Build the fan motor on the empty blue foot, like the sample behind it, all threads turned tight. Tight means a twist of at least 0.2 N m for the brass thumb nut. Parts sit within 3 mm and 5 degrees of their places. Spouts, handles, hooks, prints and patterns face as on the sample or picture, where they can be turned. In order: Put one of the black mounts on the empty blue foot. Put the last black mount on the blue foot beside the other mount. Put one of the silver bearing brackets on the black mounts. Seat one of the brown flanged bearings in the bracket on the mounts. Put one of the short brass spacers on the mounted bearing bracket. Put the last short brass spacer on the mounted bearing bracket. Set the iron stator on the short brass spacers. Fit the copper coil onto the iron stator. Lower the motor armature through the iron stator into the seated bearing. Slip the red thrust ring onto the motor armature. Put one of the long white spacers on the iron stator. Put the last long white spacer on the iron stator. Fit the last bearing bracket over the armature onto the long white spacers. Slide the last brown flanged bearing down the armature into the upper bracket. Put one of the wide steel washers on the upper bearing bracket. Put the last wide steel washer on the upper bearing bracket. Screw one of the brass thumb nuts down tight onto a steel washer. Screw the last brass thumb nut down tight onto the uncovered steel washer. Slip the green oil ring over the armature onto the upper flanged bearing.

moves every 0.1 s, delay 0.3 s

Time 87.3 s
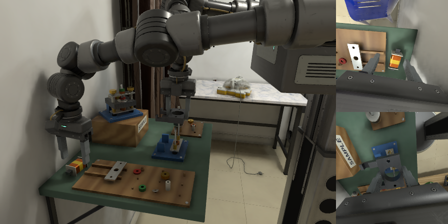C521 R508578442501600500598499480051e505484497 L432598403500600500406500535066e493511394

R500505500
R501502500
hold
hold
hold
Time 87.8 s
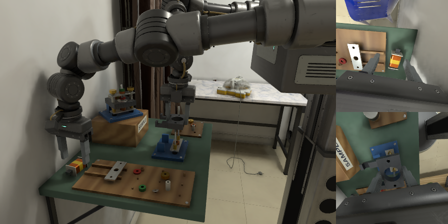C521 R508583442500600500598500480052e505488496 L432598403500600500406500535066e493511394

R501502500
R501508500
R500518500
R500525500
R500526500
R500522500e501514495
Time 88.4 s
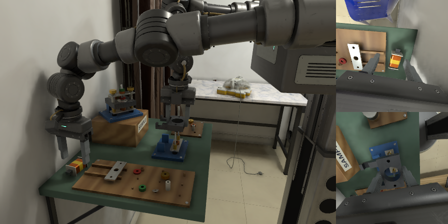C521 R508586442500600500598500480051e504490496 L432598403500600500406500535066e493511394

R501514500
R501508500
hold
R500499500
hold
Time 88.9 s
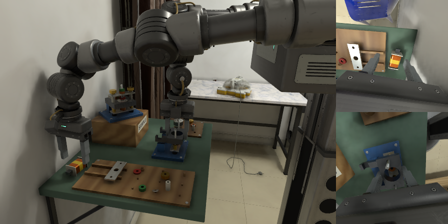C521 R508598442500600500598500480052e504498494 L432598403500600500406500535066e493511394

hold
R500500501501500500510
R500500501501500500506
hold
hold
hold
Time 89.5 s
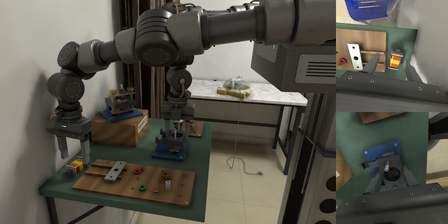C521 R508599441500600500598500480054e504499494 L432598403500600500406500535066e493511394

hold
R501493500
R501485500
R500471500
R500462502
R501461512
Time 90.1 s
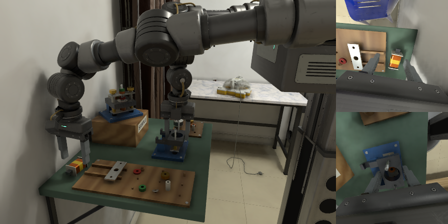C521 R508597442500600501598500480057e504498494 L432598403500600500406500535066e493511394

R503468526500500500460e500473529
R505479542e500480543
R506487553e502485551
R506493559e504491556
R506495560e507493559 L501500501
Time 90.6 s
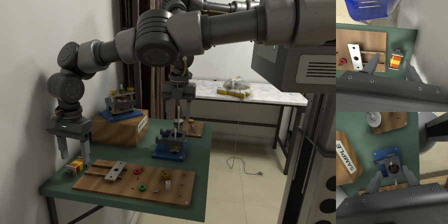C521 R509581448500600501598501480049e504487500 L433598403500600500406500535066e493511394

R507496560e510494561 L502501505
R507496558e514495558 L503504509
R506496552e516494552 L502510512501500500500
R505497545500500500500 L502517510
R504497531 L501517506
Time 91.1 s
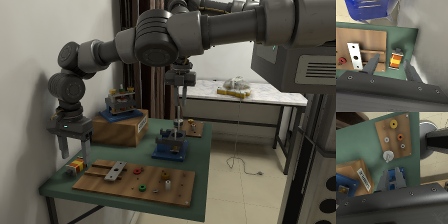C521 R512578476500600500598500480017e507482528 L433598405500600500406500535066e493511394

R503498520 L500513501
R501499508
R500499502 L500502499
hold
L500500500500500500460
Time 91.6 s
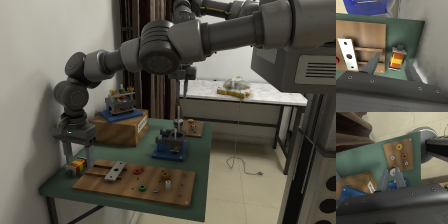C521 R514576494500600500598500480017e514480547 L434605408500600500406500535066e495517398

L500500500500500500460
L500500500500500500460
R500500500 L500500500500500500465
L501500500
hold
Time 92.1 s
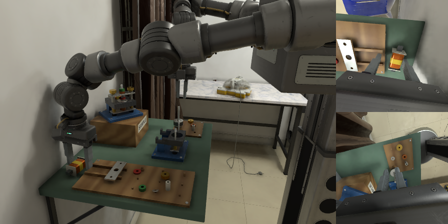C521 R514576494500600500598500480017e514480548 L433605408500600500406500535050e495517398

hold
hold
L501494500
L503487500
L509476503500499500500e491473477
L517469509e488462462
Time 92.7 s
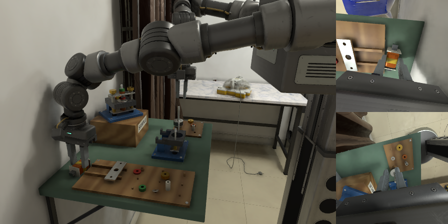C521 R514576494500600500598500480017e514480548 L433605408500600500406500535031e495517398

L529469517500498500500e490462453
L541477523500498499500e494473459
L547483528500497500500e498480468
Re500500499 L549487530501497500500e499484481
Re500500500 L551489531501496499500e500483491
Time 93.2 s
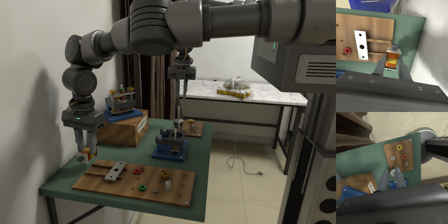C521 R514576494500600500598500480017e514480548 L441594412500600500405500532031e491505386

L552491530500496499500e500484500
L552491530500496499500e500486506
L552490530500497499500e501484513
L551491530500497498500e501486518
L552493529500497499500
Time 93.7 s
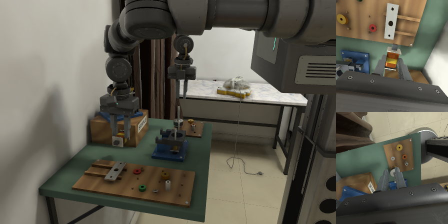C521 R514577494500600500598500480017e514480548 L465588426499600500404499527031e491496376

L546496526500496499500
L540500522
L528502516500498499500e502501519
L518502510e502497514
L509501505e501496507
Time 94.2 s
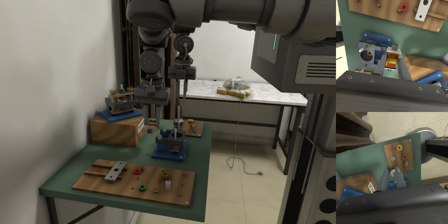C521 R514576494500600500598500480017e514480548 L489585440499600500402499521031e491491383

hold
hold
hold
hold
hold
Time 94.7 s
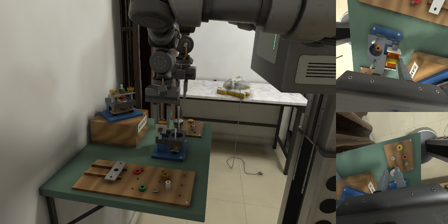C521 R514576494500600500598500480017e514480548 L495586444500600500402500520031e492491389

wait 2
L500501499502499500500
L500502499504499499500
L500503499505500499500
L499503499506500499500
L500505499
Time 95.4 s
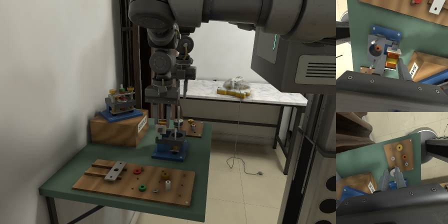C521 R514576494500600500598500480017e514480548 L495586444500600501402500520031e492491388

L500506499
hold
L500502499499500500500
L500500499498500500500
L500500500498500501500
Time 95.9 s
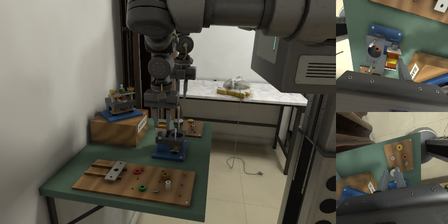C521 R514576494500600500598500480017e514480548 L495589443501600508402500520031e491494383

L500500500498500501500
L500501500498500501500
L500502500497500500500
L500503501
L501505501
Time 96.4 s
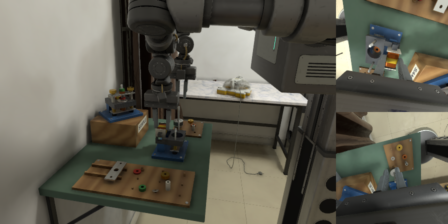C521 R514576494500600500598500480017e514480548 L495589444501600505402500520031e491495385

L501507500499500501500
hold
hold
hold
hold
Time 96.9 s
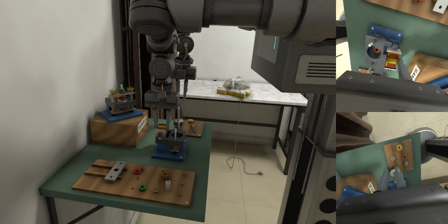C521 R514576494500600500598500480017e514480548 L495590444500600502402500520031e491495387

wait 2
L501507500
L501510500
L501512500
L501514500
L501515500
L501516500
L501517500
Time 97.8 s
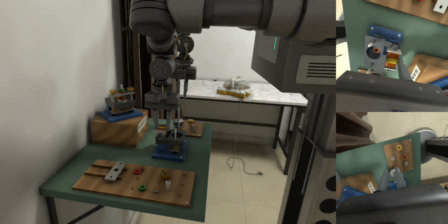C521 R514576494500600500598500480017e514480548 L495591444500600502402499520031e491496388

L500516501
L500512501
hold
hold
hold
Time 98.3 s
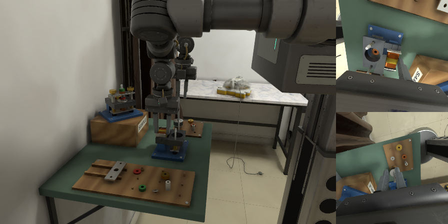C521 R514576494500600500598500480017e514480548 L495594444500600502402500519031e491498389

hold
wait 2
L500507500
L500504500
L500502500
L500500500501500499510
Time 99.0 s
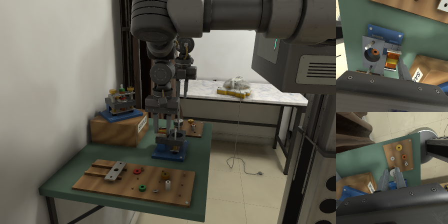C521 R514576494500600500598500480017e514480548 L495594444500600502402499519031e491498389

L500500500501500499506
hold
hold
hold
hold
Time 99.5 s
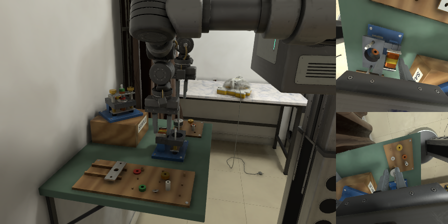C521 R514576494500600500598500480017e514480548 L495594444500600502402500519038e491498388

L501494500
L500488499
L498485495500502500500
L496487488500504500495e500485490
L490491475499509500500
L485497463499513500500
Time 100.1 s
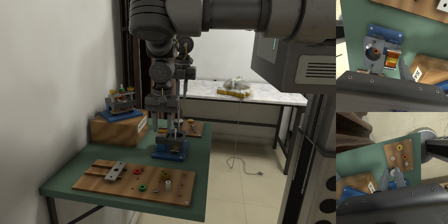C521 R514576494500600500598500480017e514480548 L495592444501600502402500520037e491497387

L481506453499516500500
L480512450500517501500
L479516449500517501500
R500500499 L480517450499517500500
R499500494 L480518451499517500500e506505465
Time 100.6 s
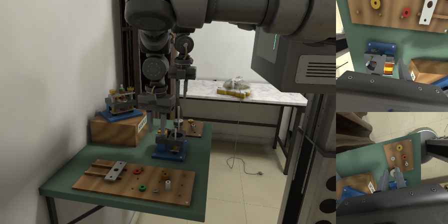C521 R514576494500600500598500480017e514480548 L490589431501600501406500535032e491492376

R497500487 L481518452499517501500e506503468
R495500476 L482516457500515501500
R493499468 L485514463500513501500
R496502471 L491513475500509500500
R496500480 L494508485499505500500
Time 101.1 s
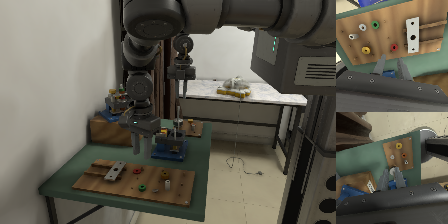C521 R514577492500600500598500480017e513480546 L480598406500600500420500561032e493495357

R498500492 L497503495
R500500499 L499501499500501501500
hold
L501500500500500500500
hold
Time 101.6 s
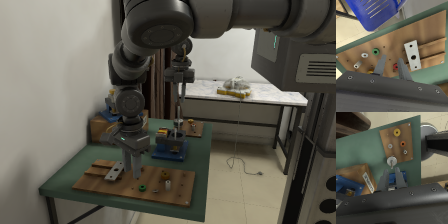C521 R511576480500600500598500480017e509480535 L475603394500600500430500571032e495497350

hold
hold
hold
L500499500
hold
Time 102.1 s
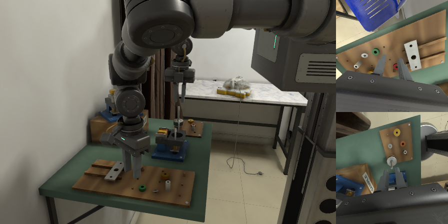C521 R511576480500600500598500480017e509480535 L475603395500600500430500571032e495497350

hold
hold
hold
R500506500
R500513499
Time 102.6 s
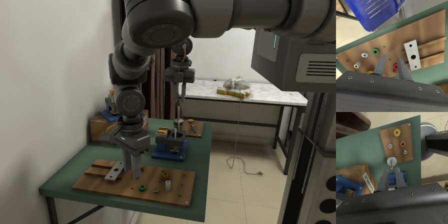C521 R511576481500600500598500480017e509480535 L475603395500600500430500571032e495496350

R500522499
R500526500
R500522500
R500515501
R501507500
hold
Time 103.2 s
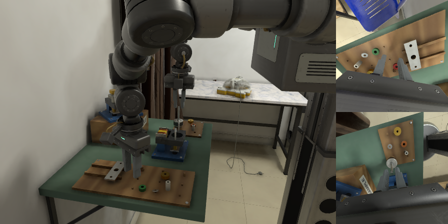C521 R511582480500600500598500480017e508487534 L475602395500600500430500571032e495496350

hold
R500500500500500500482
hold
hold
hold
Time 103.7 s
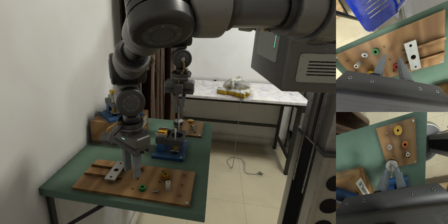C521 R511588480500600500598500480017e507490534 L475602395500600500430500571032e495496350

hold
L500500500
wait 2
R500493500
R500485500
R500472499
R500462497
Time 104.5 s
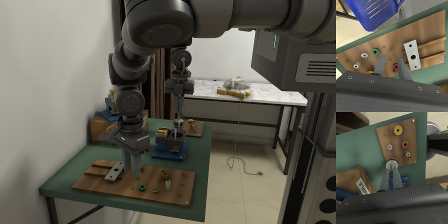C521 R511588480500600500598500480007e507490534 L475603395500600500430500571032e495496350

R499456485e503464490
R498458473500499500500e501465477
R497464460500498500500e499470463
R496468452500498500500e498476458
R497473449500498500500e499480454
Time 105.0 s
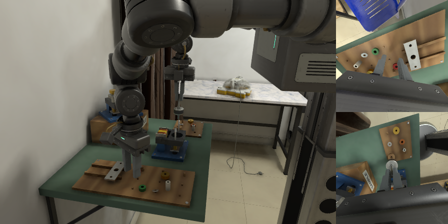C521 R511572477500600500598500480007e509479533 L475602395500600500430500571032e495496350

R497478450500498500500e500485454
R497493455500498500500e499496457
R497509460499498500500e497509461
R498524470e495519470
R498530479e495523476
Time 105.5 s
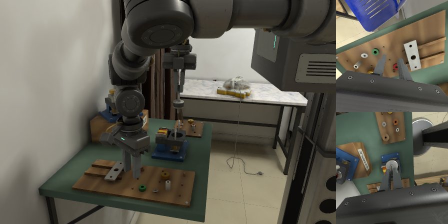C521 R509559454500600500599500484007e508468513 L475603395500600500430500571032e495497350

R499525488500499501500
R500517493
R500507497
hold
hold
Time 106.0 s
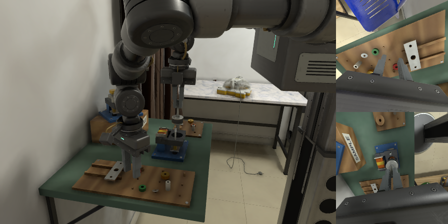C521 R508570442500600500599500486007e506475498 L475603395500600500430500571032e495496350

hold
hold
hold
R501499500
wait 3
R500505500
R500511500
R501518500
